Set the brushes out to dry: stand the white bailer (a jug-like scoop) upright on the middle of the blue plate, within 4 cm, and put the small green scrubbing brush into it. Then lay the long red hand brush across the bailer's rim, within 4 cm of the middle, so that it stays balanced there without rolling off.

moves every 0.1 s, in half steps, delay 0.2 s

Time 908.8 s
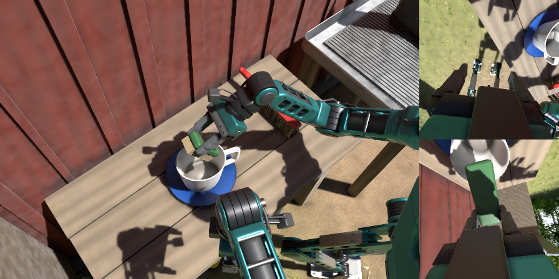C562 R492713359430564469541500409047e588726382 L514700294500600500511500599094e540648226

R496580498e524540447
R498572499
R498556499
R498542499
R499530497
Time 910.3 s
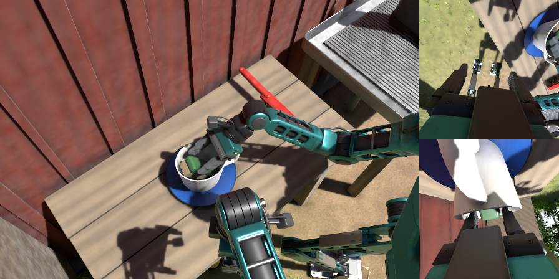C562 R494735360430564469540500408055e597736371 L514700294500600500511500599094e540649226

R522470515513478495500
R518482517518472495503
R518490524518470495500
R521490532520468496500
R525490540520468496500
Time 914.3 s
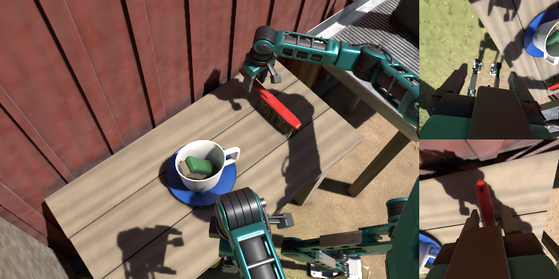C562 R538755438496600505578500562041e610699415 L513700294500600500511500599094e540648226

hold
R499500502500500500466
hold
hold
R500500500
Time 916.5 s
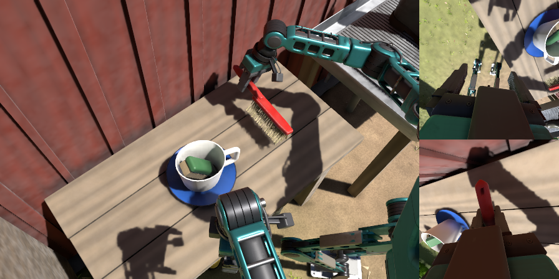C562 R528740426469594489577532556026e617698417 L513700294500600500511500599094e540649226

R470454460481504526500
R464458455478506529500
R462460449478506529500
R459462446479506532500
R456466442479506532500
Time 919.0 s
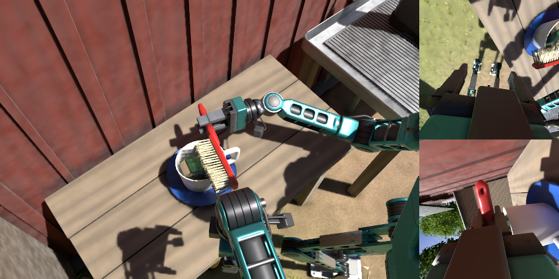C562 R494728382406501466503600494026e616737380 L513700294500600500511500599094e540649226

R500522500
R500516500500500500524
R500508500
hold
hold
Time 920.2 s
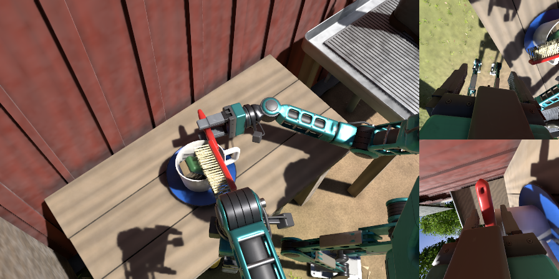C562 R495734382406500465502600494050e616739377 L513700294500600500511500599094e540649226

R558496518500500500540
R559474521500500500540
R557450520500500500540
R553432518500500500536e554476536
R548424516e548472540
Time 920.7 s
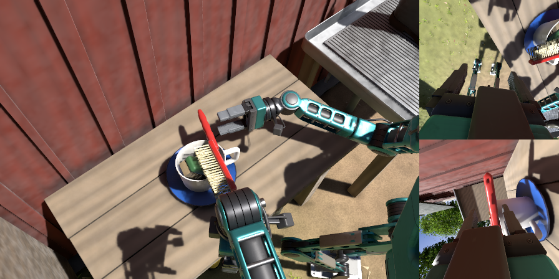C562 R511728387406500466503600494067e631737381 L513700294500600500511500599094e540649226

R535436510e532476530
R523454506e520484518
R512476503e509492509
Re502498501
hold
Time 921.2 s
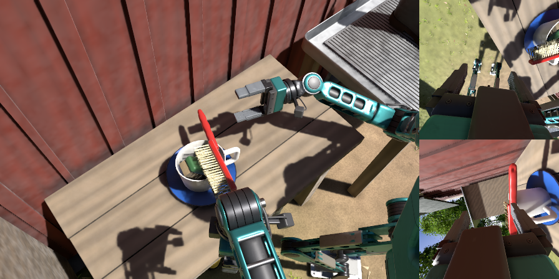C562 R520714390406501466503600494094e639732388 L514700294500600500511500599094e540649226

hold
R500500500
hold
hold
hold
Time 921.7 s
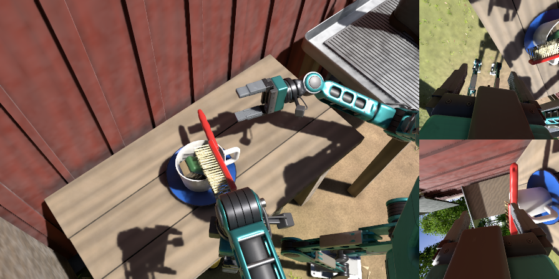C562 R520713390406500466503600494094e639732388 L514700294500600500511500599094e540648226

hold
hold
hold
hold
hold
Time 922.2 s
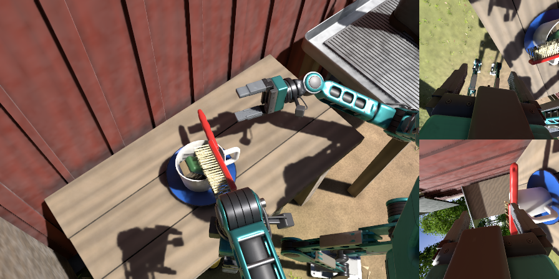C562 R520713390406500466503600494094e639732388 L514700294500600500511500599094e540648226

done
